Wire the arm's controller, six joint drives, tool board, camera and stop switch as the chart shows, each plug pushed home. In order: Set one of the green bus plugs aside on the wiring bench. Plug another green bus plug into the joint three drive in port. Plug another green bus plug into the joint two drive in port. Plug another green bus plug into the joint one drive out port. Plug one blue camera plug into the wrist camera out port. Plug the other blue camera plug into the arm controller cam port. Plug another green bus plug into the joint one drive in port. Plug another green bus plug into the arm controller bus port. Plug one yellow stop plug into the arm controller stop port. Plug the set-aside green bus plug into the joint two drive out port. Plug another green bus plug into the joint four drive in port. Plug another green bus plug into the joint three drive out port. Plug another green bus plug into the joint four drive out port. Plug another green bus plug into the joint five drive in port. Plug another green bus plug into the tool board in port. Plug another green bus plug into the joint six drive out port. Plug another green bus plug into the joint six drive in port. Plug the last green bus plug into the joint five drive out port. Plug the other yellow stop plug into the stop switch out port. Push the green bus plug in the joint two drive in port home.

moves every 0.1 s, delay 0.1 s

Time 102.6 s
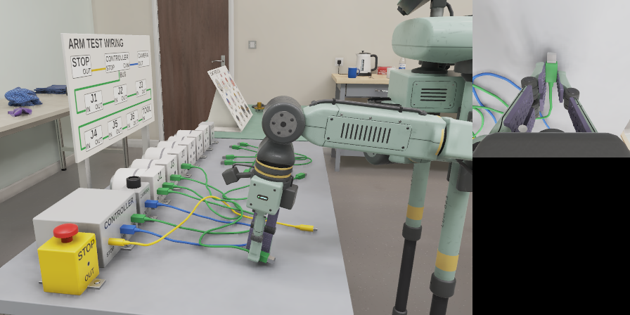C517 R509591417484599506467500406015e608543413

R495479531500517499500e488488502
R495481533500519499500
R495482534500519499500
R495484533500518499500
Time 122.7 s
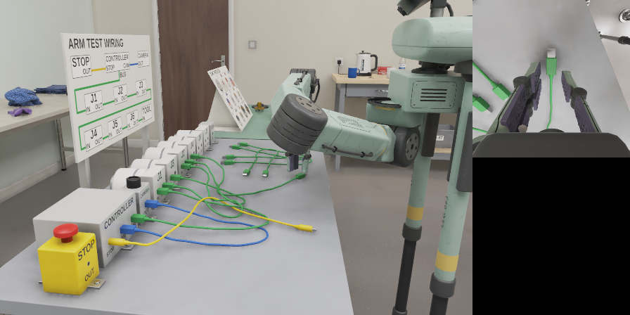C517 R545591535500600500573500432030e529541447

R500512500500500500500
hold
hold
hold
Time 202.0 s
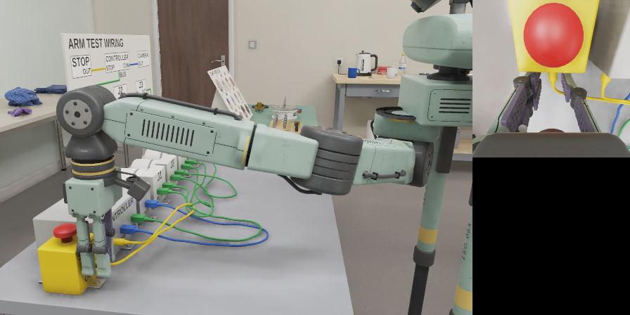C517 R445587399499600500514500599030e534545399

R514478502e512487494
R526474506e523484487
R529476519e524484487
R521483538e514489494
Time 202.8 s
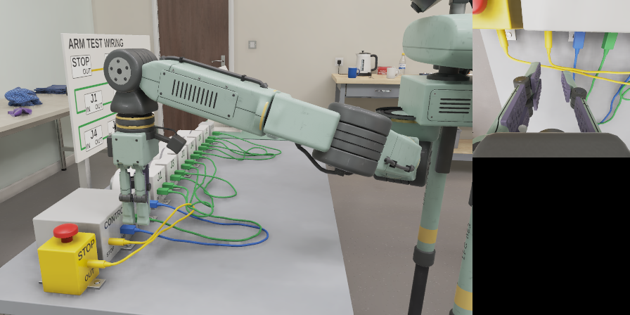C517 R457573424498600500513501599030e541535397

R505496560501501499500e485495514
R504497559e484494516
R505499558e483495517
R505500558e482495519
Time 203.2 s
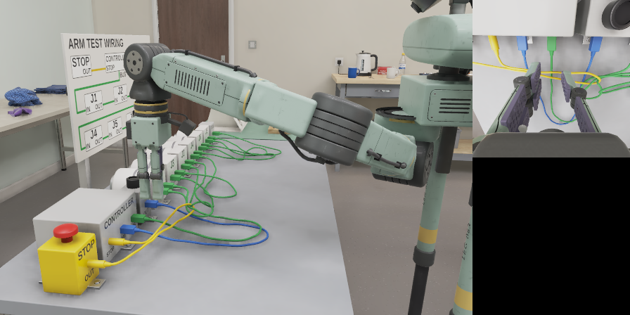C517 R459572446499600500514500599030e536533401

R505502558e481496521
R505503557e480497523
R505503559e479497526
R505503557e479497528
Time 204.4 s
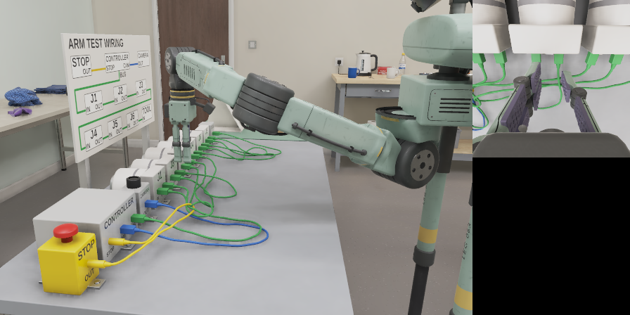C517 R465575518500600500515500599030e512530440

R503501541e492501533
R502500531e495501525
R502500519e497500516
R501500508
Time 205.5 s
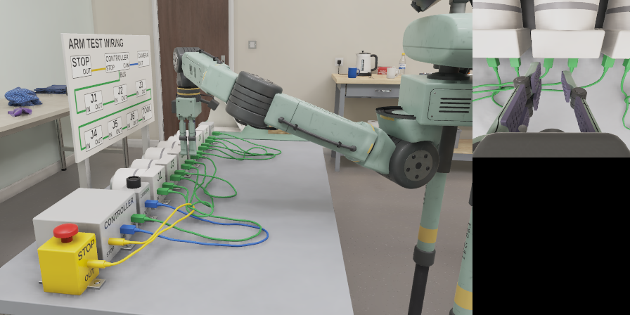C517 R466576534499600500515500599030e508530455

hold
hold
R500507499500503500500
R499514498500505500500
R498521498500506500500
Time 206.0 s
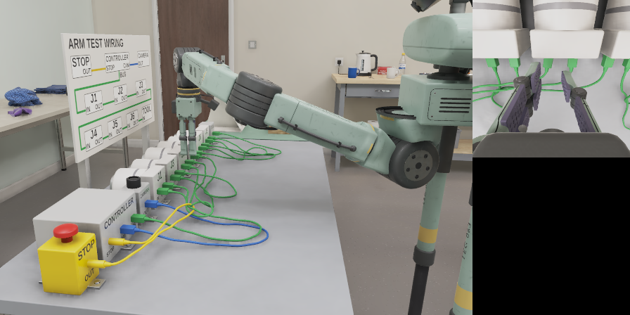C517 R466577534499600500518500598030e508532455

R498522498500505500500
R500519499
R500514499500501500500
R500507500e500500500
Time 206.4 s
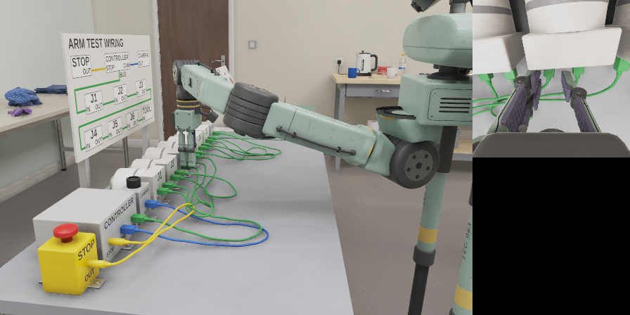C517 R466585534500600500523500597030e507535454

hold
R500500500
R500500500500500500470
hold
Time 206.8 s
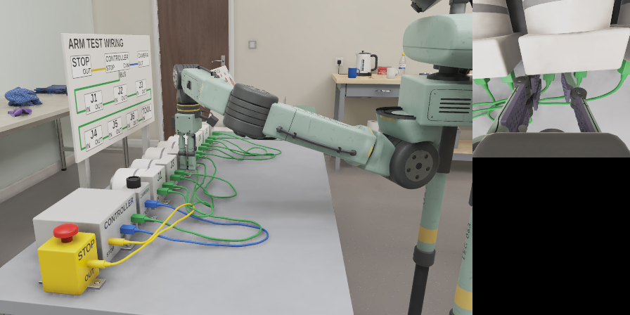C517 R466587534500600500523500597030e507535453

hold
hold
hold
R500499501
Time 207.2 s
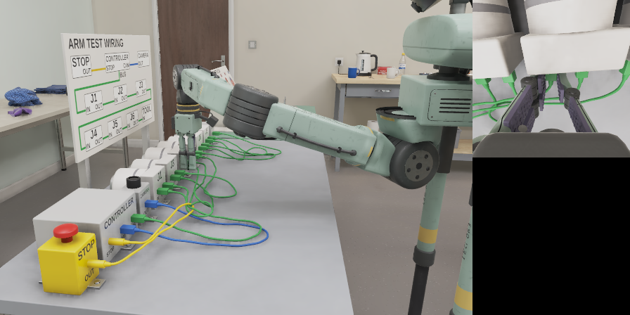C517 R466587533500600500523500597016e507535453

hold
hold
R499499503501494501500
R497499505501489503500
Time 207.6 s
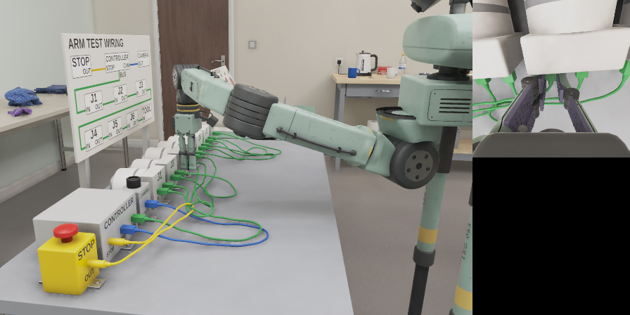C517 R466587533500600500523500597015e507535453

R494499505501491503500
R492499504
R493499503
R494499503501499502500
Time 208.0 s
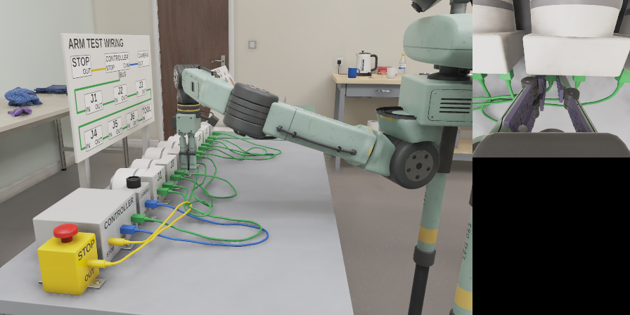C517 R465587534499600500513500599015e507535454

R496499502
R499499502
R501499501
R502499501
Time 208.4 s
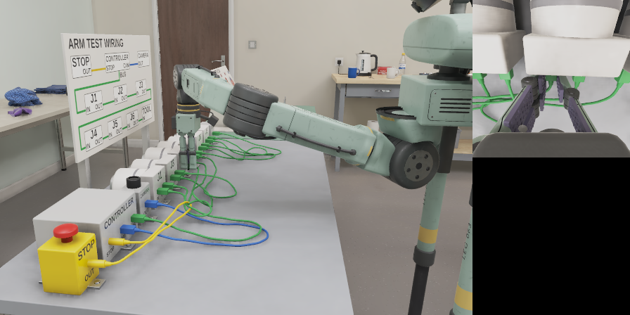C517 R465587534498600500512500599015e507535454

R502499501
hold
hold
R502499501500500500515
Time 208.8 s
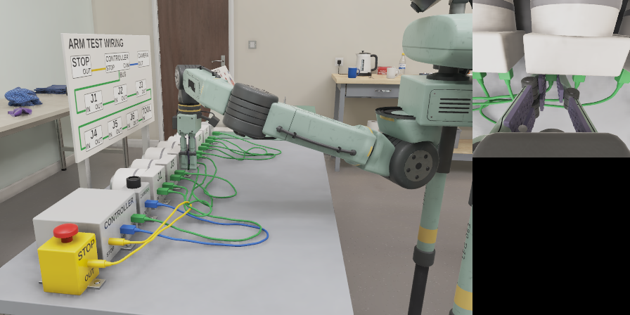C517 R465587534497600500512500599015e507535453

hold
hold
hold
R500500500
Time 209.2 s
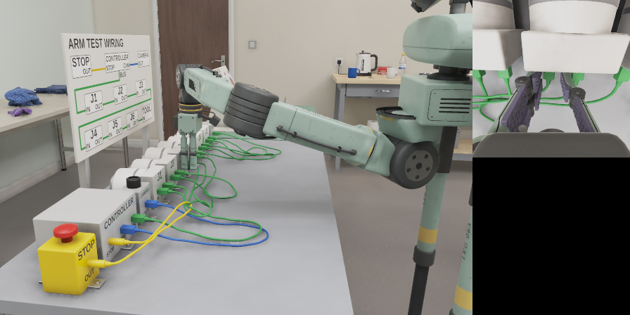C517 R466587535497600500513500599030e507535453

hold
R501495500
R504488499
R513480498e506486495
R525475496e509482489
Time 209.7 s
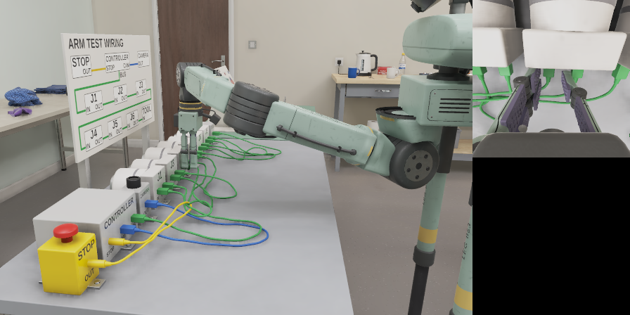C517 R467585535497600500512500599030e507534453

R536473494
R543474493e506494483
R546475492e505497484
R546476492e508492485
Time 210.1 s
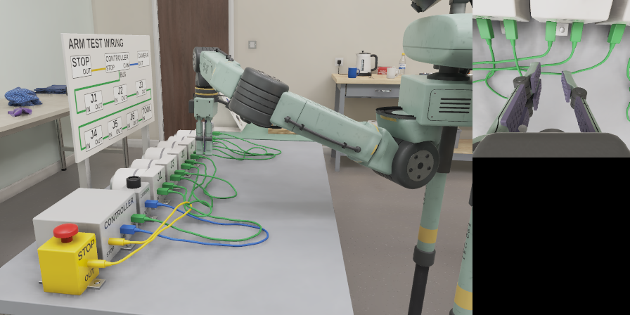C517 R480574532497600501512500599030e511528448

R542478493e510486488
R537481495
R529485496
R522489497
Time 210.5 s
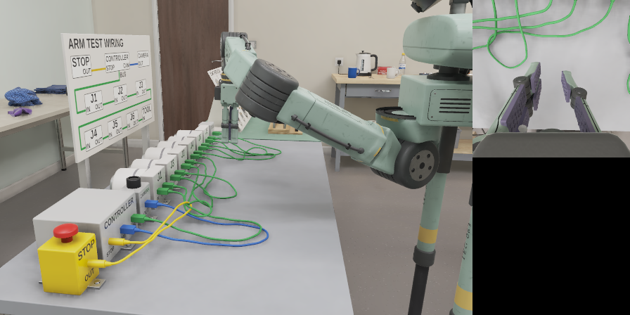C517 R499564529496600501512500599030e515523442

R513493497
R506497499
hold
hold
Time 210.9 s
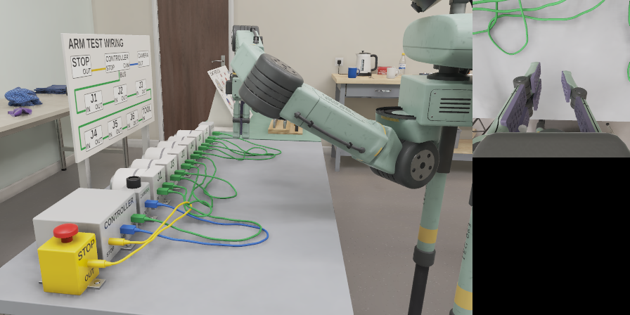C517 R504562528497600500512500599030e516522441

hold
hold
hold
hold
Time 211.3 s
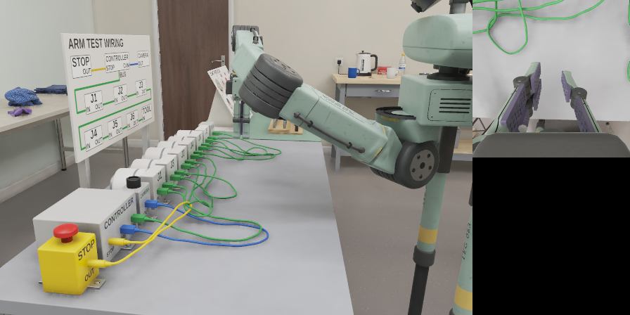C517 R504562529497600500512500599030e515522441

hold
hold
hold
hold
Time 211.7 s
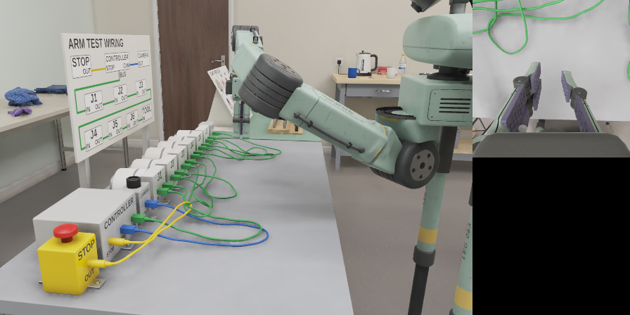C517 R504562529497600500512500599030e515522441

done
